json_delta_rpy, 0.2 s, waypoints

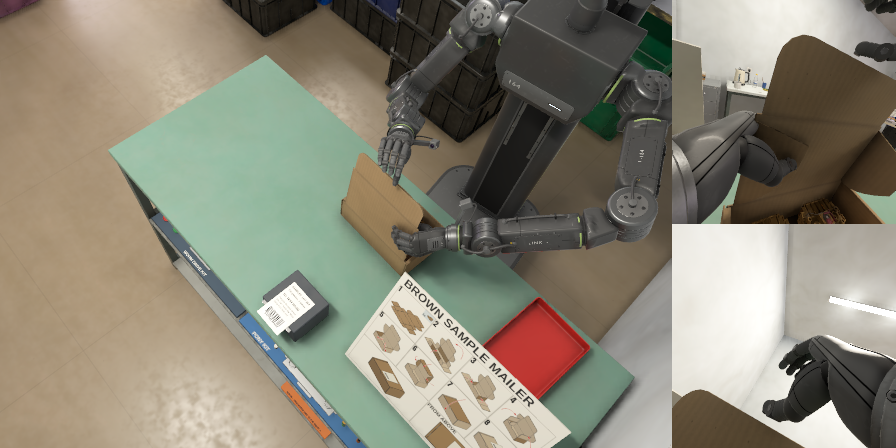R 601 -109 1136, 88 41 -24, 25 3 97, 44, tips 13 11 104, 18 67 105, 3 68 105, -11 68 102, -23 69 91. L 608 -66 966, -8 -87 -49, -97 19 -18, 4, tips 14 -33 103, 17 -49 105, 5 -49 104, -10 -48 102, -23 -48 92. Base. Camera 1203 162 2084, -40 -27 -88, -63 78 4

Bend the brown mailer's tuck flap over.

{"right": {"position": {"x": -2.8, "y": -0.3, "z": -10.6}, "rotation": {"roll": 0.2, "pitch": -0.3, "yaw": 0.1}, "thumb": {"thumb_x": 0.1, "thumb_y": 0.0, "thumb_z": 0.0}, "index": {"index_x": 0.0, "index_y": 0.1, "index_z": -0.5}, "middle": {"middle_x": 0.0, "middle_y": -0.5, "middle_z": -0.4}, "ring": {"ring_x": 0.1, "ring_y": -0.2, "ring_z": -0.1}}, "left": {"position": {"x": 0.9, "y": -0.3, "z": -6.1}, "rotation": {"roll": 0.4, "pitch": 0.6, "yaw": 0.3}, "grip": 0.00, "thumb": {"thumb_x": 4.9, "thumb_y": -35.8, "thumb_z": -24.8}, "index": {"index_x": 0.2, "index_y": 22.9, "index_z": -11.5}, "middle": {"middle_x": -1.4, "middle_y": 11.6, "middle_z": -6.0}, "ring": {"ring_x": 0.4, "ring_y": 5.3, "ring_z": -2.0}, "little": {"little_x": -0.7, "little_y": 2.2, "little_z": -0.2}}}
